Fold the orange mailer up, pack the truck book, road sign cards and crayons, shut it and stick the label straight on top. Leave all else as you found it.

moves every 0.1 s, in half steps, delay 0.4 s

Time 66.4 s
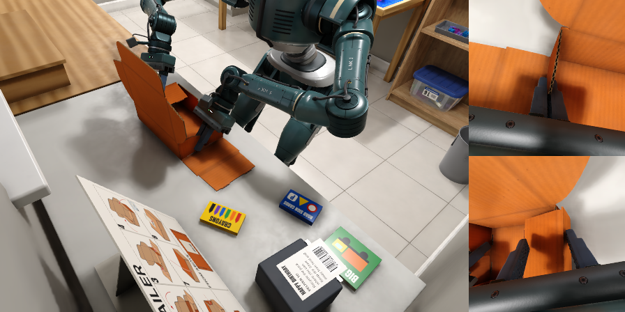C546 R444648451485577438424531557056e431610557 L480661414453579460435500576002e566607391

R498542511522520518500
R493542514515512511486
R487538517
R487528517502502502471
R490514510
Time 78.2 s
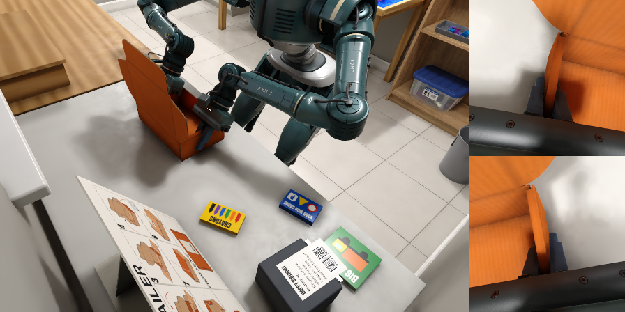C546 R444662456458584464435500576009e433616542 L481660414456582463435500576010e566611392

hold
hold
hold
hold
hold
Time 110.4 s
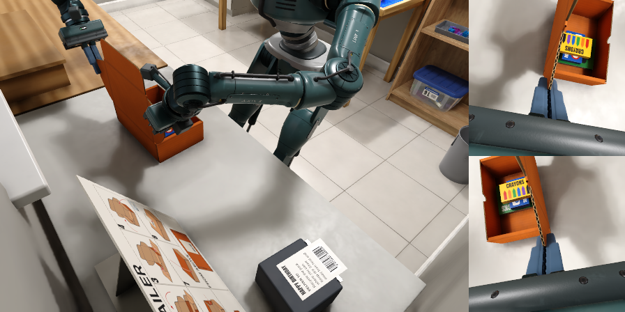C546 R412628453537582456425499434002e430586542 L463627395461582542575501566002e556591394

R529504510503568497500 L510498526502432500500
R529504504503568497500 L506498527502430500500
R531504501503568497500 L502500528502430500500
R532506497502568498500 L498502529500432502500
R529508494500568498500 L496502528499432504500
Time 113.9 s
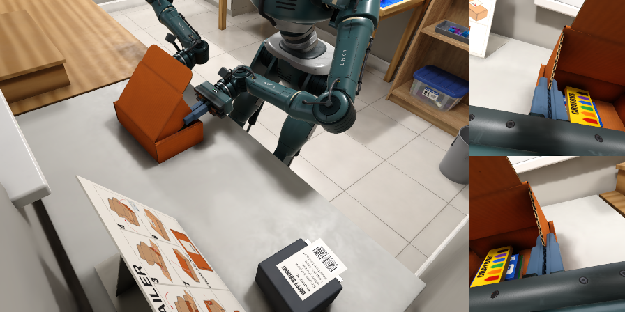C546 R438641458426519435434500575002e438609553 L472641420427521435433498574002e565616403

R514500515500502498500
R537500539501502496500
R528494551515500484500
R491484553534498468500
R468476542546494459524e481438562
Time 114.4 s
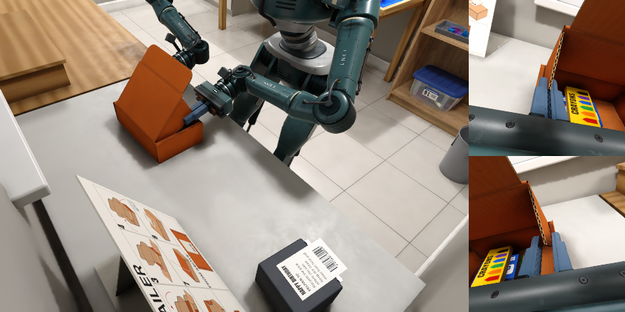C546 R438641458426519435434500575016e438609553 L472641420427521435433498574002e565616403

R467470526549488463500e483440545
R468464513548482469500e482438520
R464458506551478472500e483448498
R466456501556474473524
R474450493556464475500
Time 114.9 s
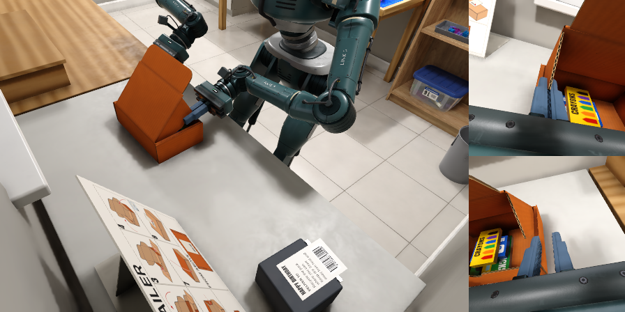C546 R438637470436553444432497573022e436602565 L472641420427521435433498574002e565616403

R483442487553454478500
R496438480547444481500
R507438476542438485500
R512440473536436488500
R516442470534436488500
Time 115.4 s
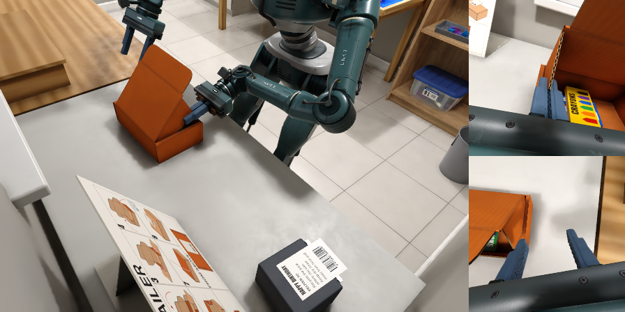C546 R429624471465588467414484548060e431587563 L472641420427521435433498574002e565616403

R526456459530432489500
R538472449523430493500e513458417 Le498500500
R550490438515430495500e519460418
R558500428511432495500e526478414
R559516426507450496500e531498417
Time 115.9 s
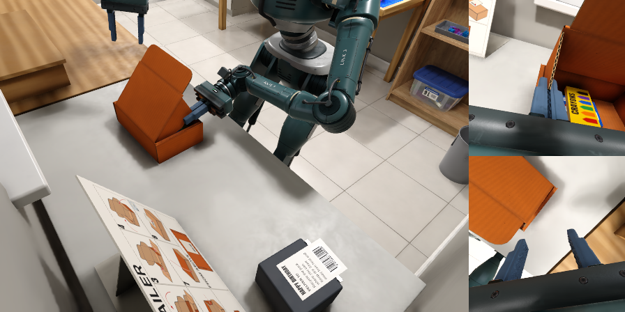C546 R431608463491599490401490486060e428576543 L472641420427521435433498574002e565616403

R558526430502474498500e531508428
R539522455
R515510484500498500500
R502502500
hold
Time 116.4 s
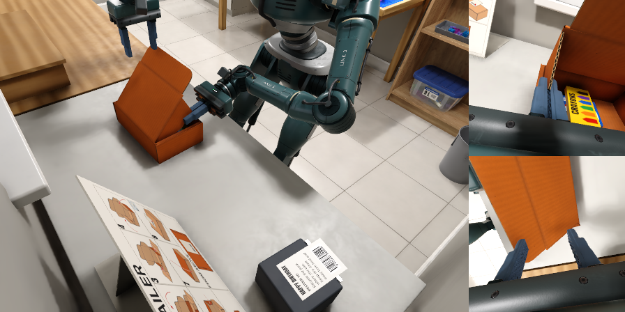C546 R446608445500600500424500435060e434569519 L472641420427521435433499574002e564616403

hold
R508512508
R521526520
R524534523
R521538520
R513544513
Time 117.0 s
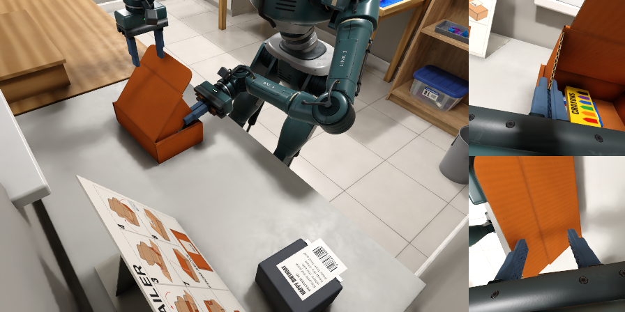C546 R449610441500600500425500433060e437570513 L472641420427521435433499574002e564616403

R508548508
R500548502
R495546497500502500500
R490544492
R485540487500500500488
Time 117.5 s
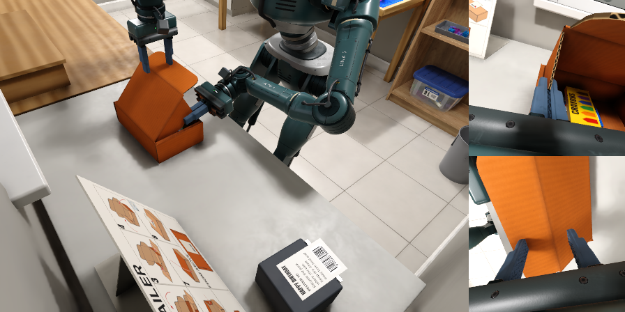C546 R454618445500600500425500434060e435575517 L472641420427519435433499575002e564617403

R483530487492500510500
R483524489482500522490
R489520494480500523490e492502520
R488516492483500518478e495498513
R488514490487500515500
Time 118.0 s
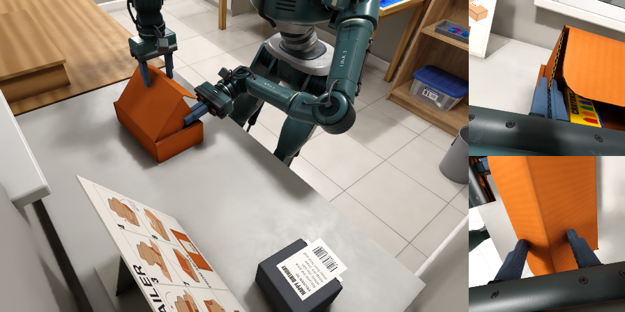C546 R453628444500600500425500434059e436580517 L472641420427521435433498574002e565617403

R490514492488500513500 L500500500500500500514
R495514497493500508500
R496512501 L498498500
hold
hold
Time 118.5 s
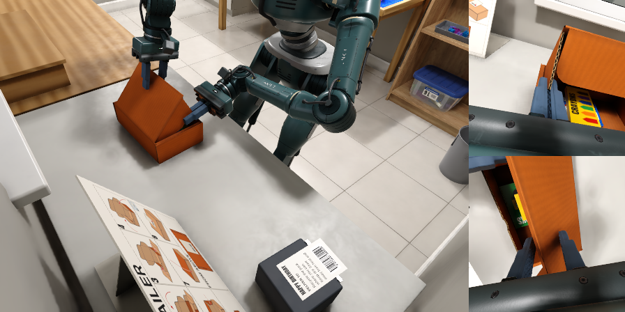C546 R449630441481597483427475436032e434580520 L472641420427521435433498574002e564616403

hold
hold
L515504511507500492500
L527504523511500485500
L532506526514502481500
L533506519514502481500
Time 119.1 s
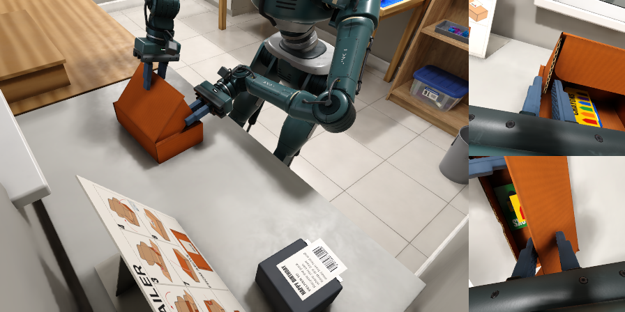C546 R449631441478596480429471437028e434580521 L472640420427521435433499574016e564616403

L541500491515500482500
L549494463515500484500e552464466
L552492448515500484500e563450462
R496508499498502502500 L553494445512502481524
R498516500492502510500 L563496431491510479500
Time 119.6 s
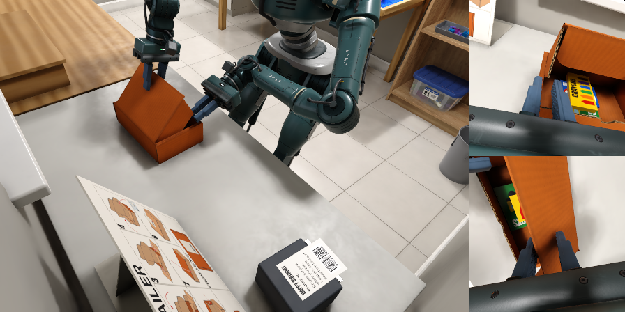C546 R449631441478596480429471436028e434580521 L479641425430536438434500575016e567616402

R503524503484500520500 L573498414469520478500
R506530507481500525500 L580500409460524476500
R508532508479500525500 L580498409458526475500e616426507
R506534507478500523500 L580500407458526475500e611424519
R506534507480502523500 L580500407458526476500
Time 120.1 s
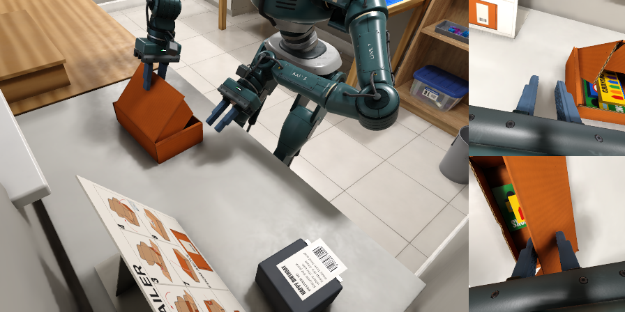C546 R449632441475594478429466438028e434581522 L494640411436552443436506577030e586603394

R506534507480502523500 L580500407458526476500
R506532507482500520506 L580500409459526474500
R506520507493500506500 L580500409459526474500
R508508508508500492500 L578500409458524476500
R508502508513500487497 L577500411460524478500
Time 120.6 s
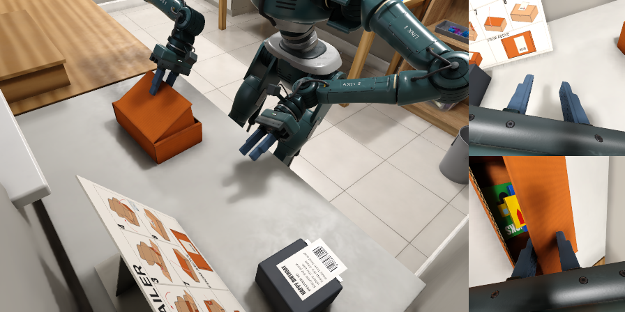C546 R452638443455580460440440447029e433586525 L516640385432543440462549579040e618584397

R510502508513500485505 L574498416463524480500
R510506508517500482500 L569498423465522479500
R508508507518500480500 L564500429467520481500
R506508507520500477506e499484494 L562500427467520481500
R508510508521500475500e499486494 L565500424465522479500
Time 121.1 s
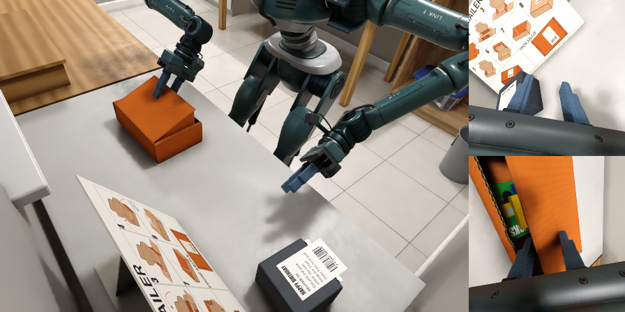C546 R454642444452577458443436449035e434589526 L537640360426536442494581558040e634572407

R508510507523500474505e502496491 L566500426465522481500
R508510507525500474500 L540502456479516488500
R508510507525500472500 L512502487493506495500
R508512507525500472500
R507514505525500472500
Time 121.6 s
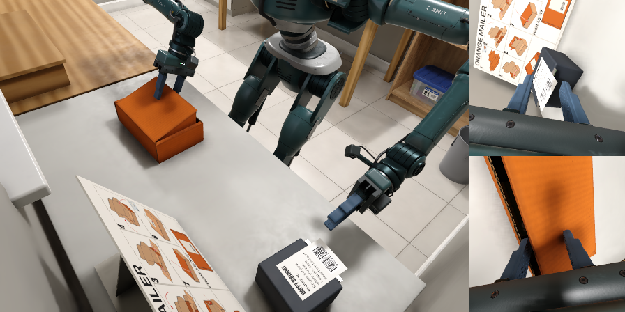C546 R456643447468590471432457440049e433587525 L556640339422531446519594527040e636571409

R505516503520498477500
R502518502515498484500
R502518500508500492500
R500516500
R500516500500500498500
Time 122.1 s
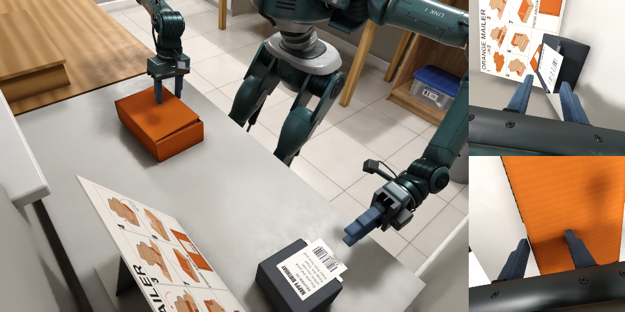C546 R458646448492599493425490434054e435587522 L561640333420531449526595517040e635571408

R496512501500500498477
R469492507
R437468514502500498460
R419450516502500500460
R419448516500500500467
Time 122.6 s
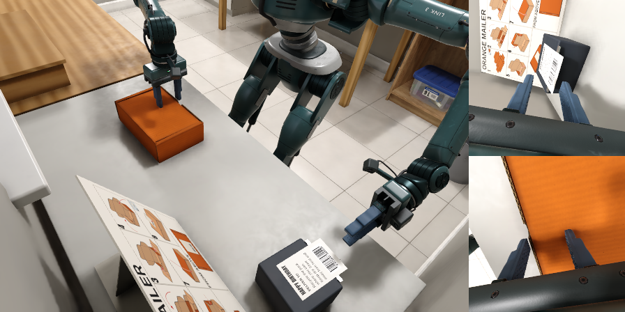C546 R458648448499600499425499434053e436589520 L561640333420531449526595516040e635571408

R416458517
R412468517e489476525
R412472519e491476516
R418476518e494480518
R449484511
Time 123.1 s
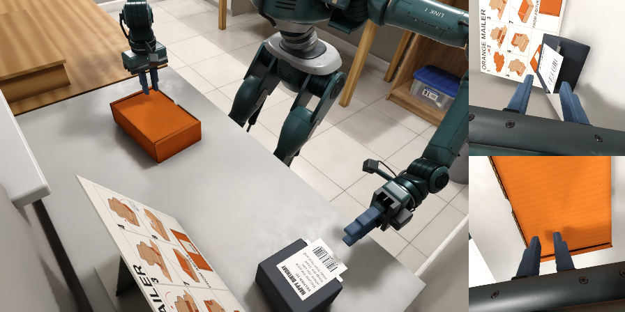C546 R443639452500600500425500434015e433584526 L561640333420531449526595517040e635571408

R482496504
hold
hold
hold
R500500500
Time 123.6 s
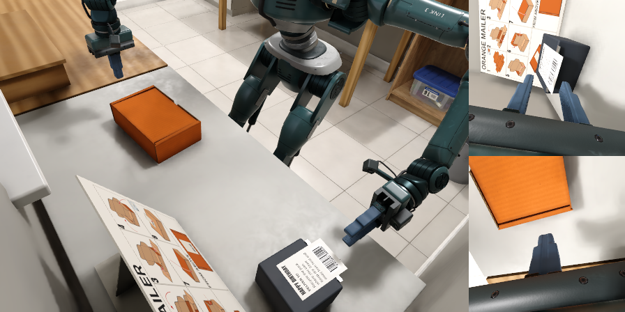C546 R422632456500600500425500434000e431579531 L561640333420531449526595517040e635572408

L492510493497500505500
L482528483492500512500
L471536478490500512500
L466526477494500510500
L473510481
L485504489
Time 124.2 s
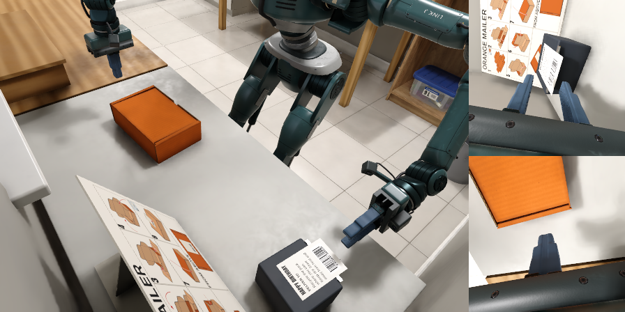C546 R422632456500600500425500434000e431579531 L560641332419528448523596515040e634572407

hold
L498500498
L498498500500498500460
hold
L500500500500500500500
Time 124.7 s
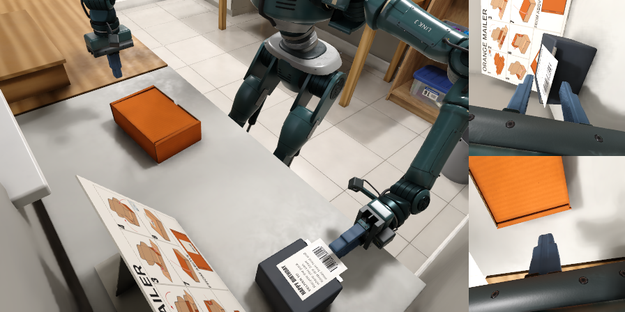C546 R422632456500600500425500434000e431579531 L554646327417521448518598511040e627580401

hold
hold
hold
hold
hold
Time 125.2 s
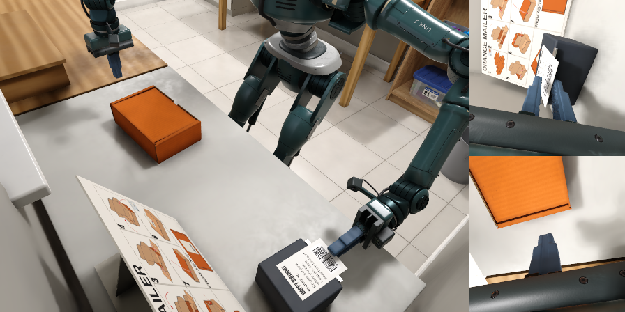C546 R422632456500600500425500434000e431579531 L553646327418521447518598511012e627580401

L507492505498500500500
L514478509498500502500
L519468512498500502500
L515466511497500505500
L515458511493502508500
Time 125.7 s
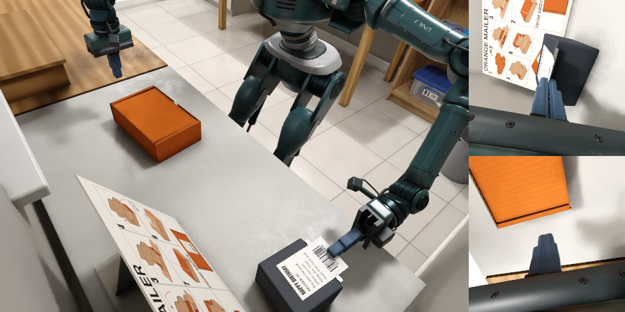C546 R422632456500600500425500434000e431579531 L553645327418520447517598511000e626580401

L514452517494502510500
L493456534494498510500
L465466553
L442480564498498502500
L433492570500496500500
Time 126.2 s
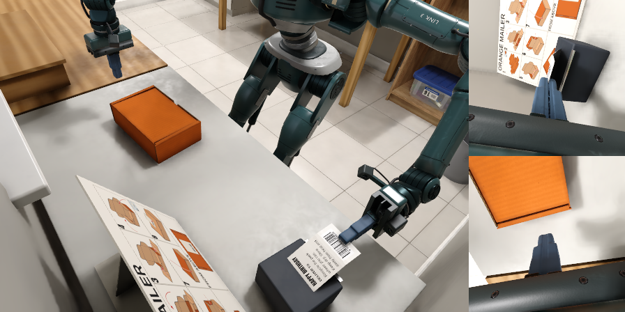C546 R422632456500600500425500434000e431579531 L558636330417514447512599508000e632575405

L430500573502496498500
L428500573502498498500
L426498574502496498500
L428500573502496498500
L428500573502496498500
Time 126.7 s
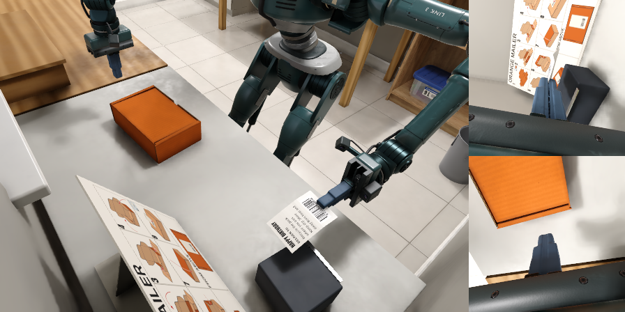C546 R422632456500600500425500434000e431579531 L546630347418511444509599507000e636571408

L428500573502496498500
L428500573503496497500
L428500573503496497500
L428500573502498498500
L428500573502498498500e426548469
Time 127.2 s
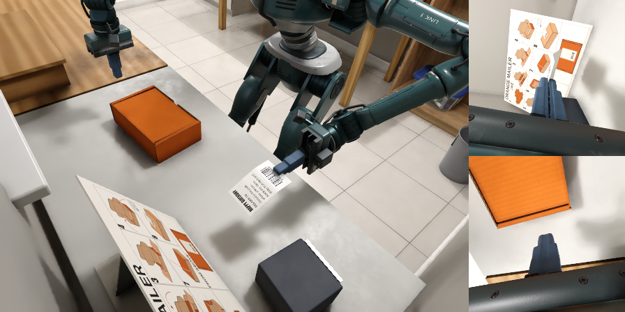C546 R422632456500600500425500434000e431579531 L526629367420514441511599509000e631576404

L428498573502496498500
L428498573502496498500
L428500573503496497500
L428498573503496497500e392556493
L428500573503496497500e386552503
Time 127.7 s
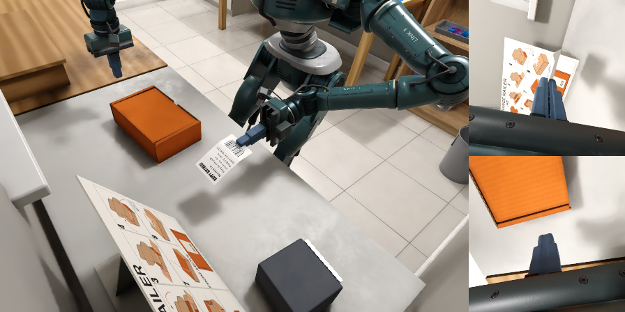C546 R422632456500600500425500434000e431579531 L506629388422517440513599511000e616588396

L428500573502496498500e387550515
L428500573502496498500e387546527
L428500573503496497500e389540535
L428498573503496497500e393536542
L428498575503498497500e397530551
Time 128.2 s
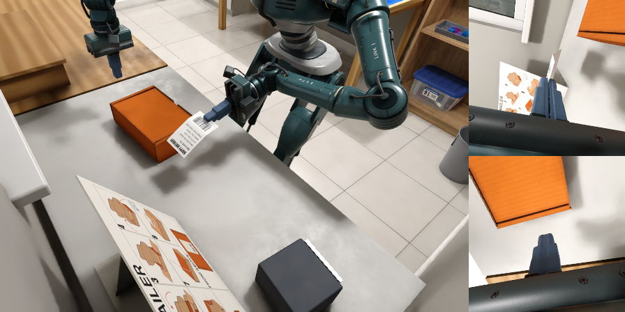C546 R422632456500600500425500434000e431579531 L486629408425521437515598514000e588604394

L428498575502498498500e402524558
L428498573502496498500e405518564
L428500573503496497500e411512571
L433500568503498497500e425506568
L460500544
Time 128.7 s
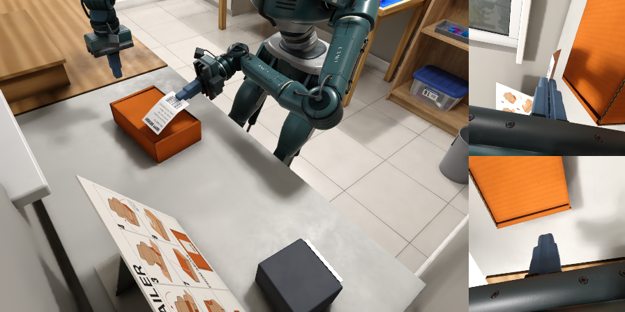C546 R422632456500600500425500434000e431579531 L467628429428524435517597516000e557614404

L487500515
L500500500500500500500
hold
hold
L500514502505500497500
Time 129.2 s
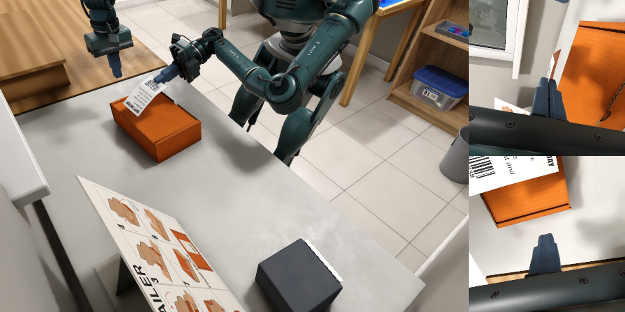C546 R422632456500600500425500434000e431579531 L452628444430526434519597518000e537617421

L498528502508500492500
L498530502
R503502495500500500535 L503528503
R527508472500498500500 L505528505
R550516446 L505528505
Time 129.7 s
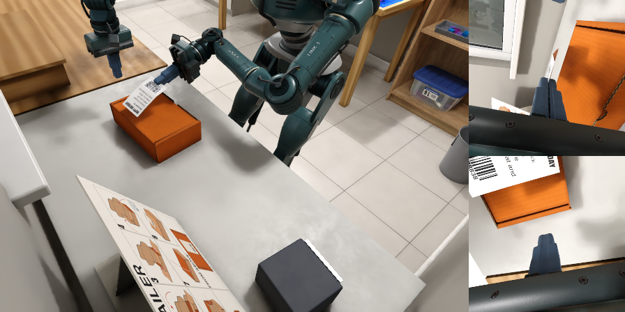C546 R422632456500600500425500434000e431579531 L452630445431529434521596520000e537618421

R559520434498498502500 L507530505
R561520433498496502500 L508532507
R561520433 L508530507
R556518439498498500500 L506524507
R535512462 L503514503
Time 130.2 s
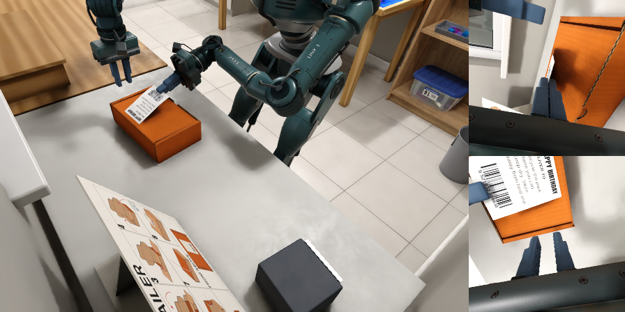C546 R429635448500600500426500433025e432580525 L452638446431531435522595521000e538621423

R512504487
hold
L500500500
R500504500
R500528500e502506498
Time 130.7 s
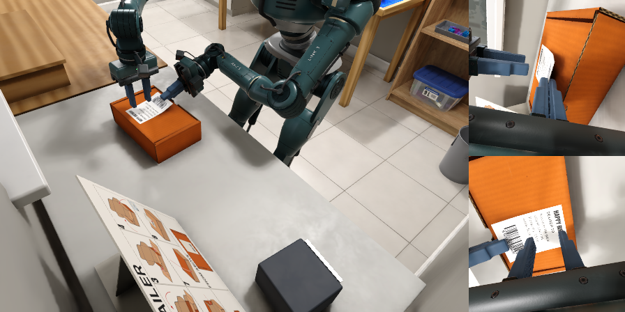C546 R441639434499600499427498432035e440583510 L454644447431531435522595521000e540624425

R500554500
R500552502
R500536500 L500500500500500500510
R500524500 L500492500500500500509
L502492502
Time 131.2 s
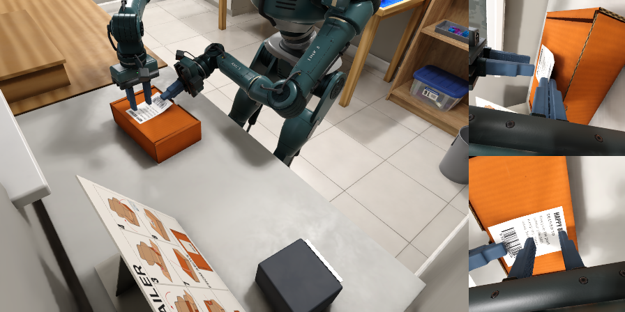C546 R441643434499600499427498431035e440583510 L454644447431531435522595521000e540624425

L511496512
L521494522e498502502
L526494525e499502504
R500520500 L531492522500500500540e502504502
R503506503 L546488494500500500540
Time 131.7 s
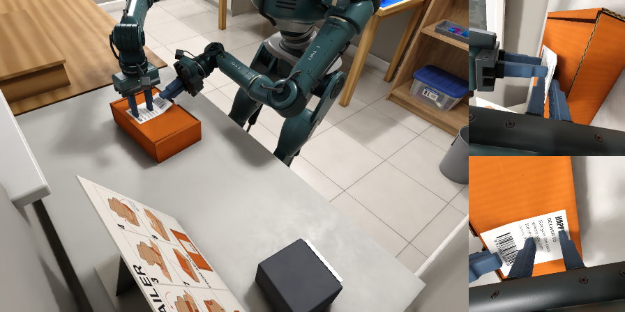C546 R442647434499600499427499431035e441586509 L454643447431531435523595521008e540623425

R506494509498500502500 L559486460500500500540
R516492517 L568484446502500500538
R526498523497500503500 L570482446502498498500
R518516517 L568484448503498495500e562480445
R505526505 L570486448505500495500e566474447
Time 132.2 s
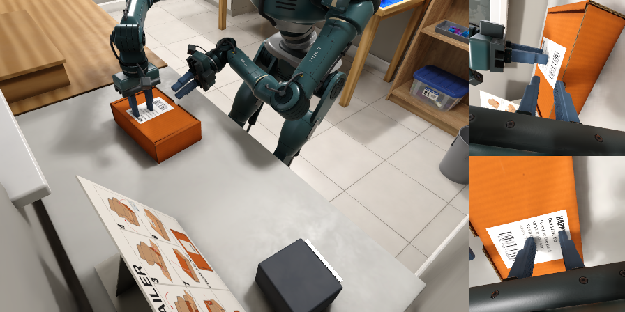C546 R442647435499600499427499431035e441586509 L464640450431531435523595521027e542624423

R500520500 L570488448505500495500e573474451
R500518502 L568490448507500492500e578472456
R503504503 L565488449507500492500e579466460
R506492509 L559488450505498493500e574464465
R516492517498500502500 L534492470
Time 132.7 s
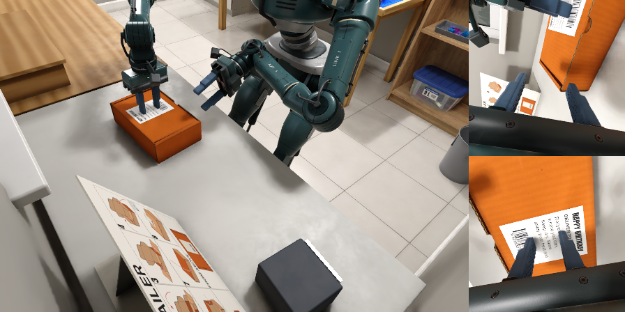C546 R446647438497600497427496431035e438587514 L484636435432536436526593525060e560620408

R524498523497500503500
R518516517 L500500500500500500500
R505526505
R502522500
hold
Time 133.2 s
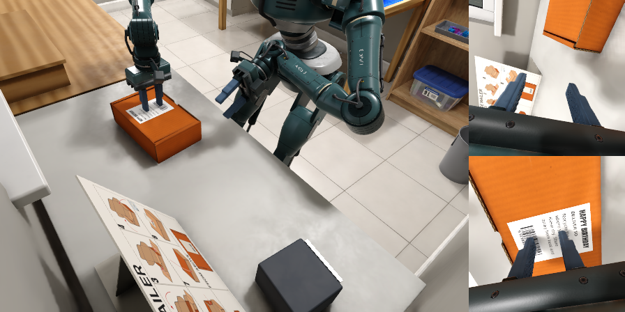C546 R448646441496600497427495431035e438587515 L498633424434542438531591529060e579612398

hold
hold
hold
hold
L497500497
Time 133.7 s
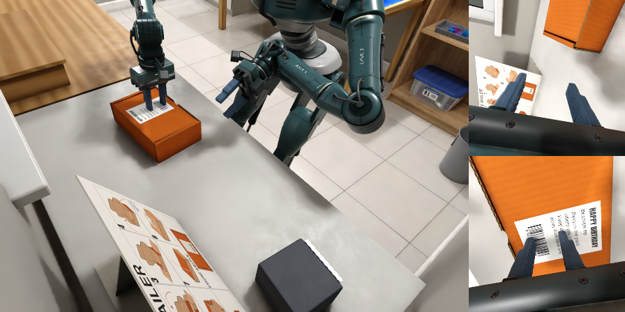C546 R450648442496600497427495431035e437588517 L498633424434542438531591529060e579612398

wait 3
R500478502e493484508
R496440509498504500525e488462509
R479424527498514500500e480464531
R464438549502526498500e476472550
R454456559501532496500
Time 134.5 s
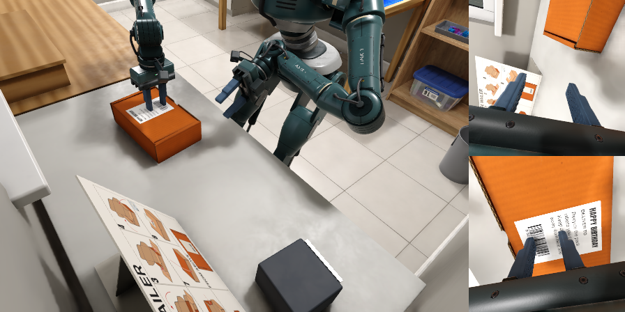C546 R450648442496600497427495431035e437588517 L498633424434542438531591529060e579612398

R452466562502534498500
R453470564503534497500
R453472564503534495500
R451472566501534496500
R454474561502532498500
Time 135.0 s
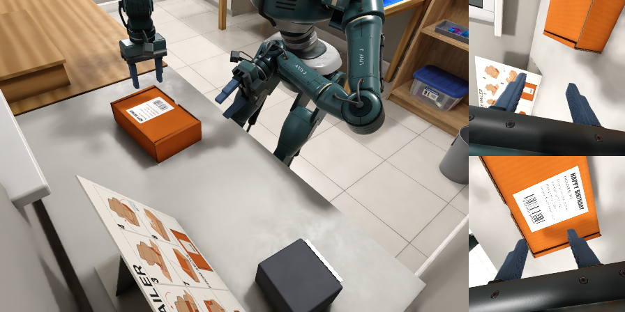C546 R443633452497600497417496445060e432580527 L497633424434542438531591529060e579612398

R471482537502520500500
hold
hold
R500502500
hold
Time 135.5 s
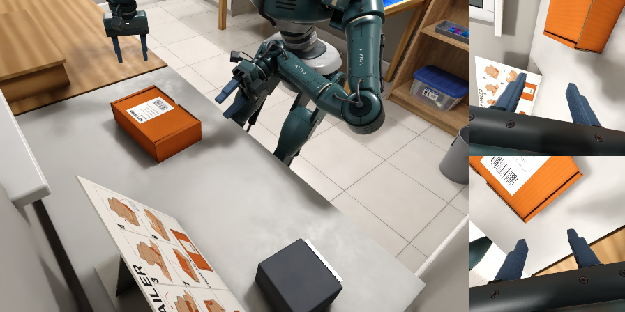C546 R430625469499600499403499474060e428577544 L497633424434542438531591529060e579612398

hold
hold
hold
hold
hold
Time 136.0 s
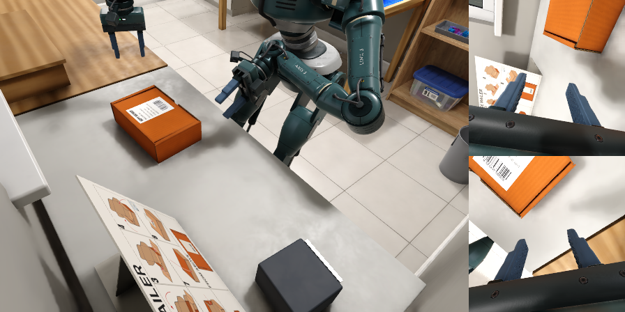C546 R429624471499600500403499477060e428577545 L497633424434542438531591529060e579612398

hold
hold
hold
hold
hold
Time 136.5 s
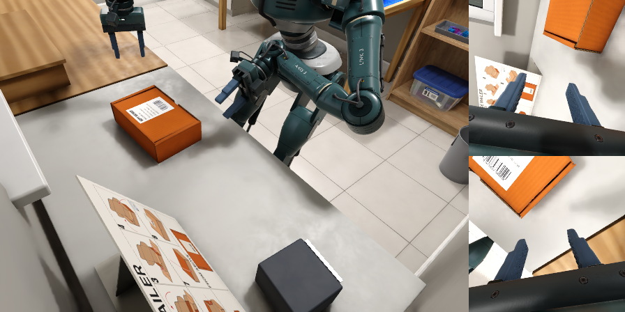C546 R429624471499600500403499477060e428577545 L497633424434542438531591529060e579612398

done
